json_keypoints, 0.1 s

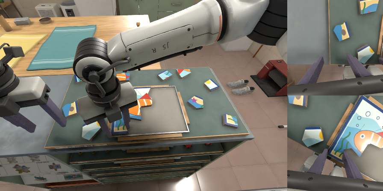R 342 60 41, 0 0 -100, 36 -93 0, 50. L 356 266 75, 0 1 -100, 13 -99 -1, 77. Base. Head -5 50. Camera 146 -6 437, 64 -5 -77, -8 -100 0
{"right": {"points": [341.8, 59.9, 161.5, 329.3, 92.4, 41.4, 354.8, 27.0, 41.5]}, "left": {"points": [355.8, 265.6, 194.7, 362.5, 218.1, 74.4, 350.2, 314.7, 75.0]}, "base": [0.0, 0.0, 0.000], "head": [-0.084, 0.879]}

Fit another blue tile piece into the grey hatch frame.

{"right": {"points": [341.9, 60.8, 161.3, 326.8, 100.3, 41.2, 357.3, 20.8, 41.4]}, "base": [-0.1, 0.0, 0.000], "head": [-0.086, 0.877]}
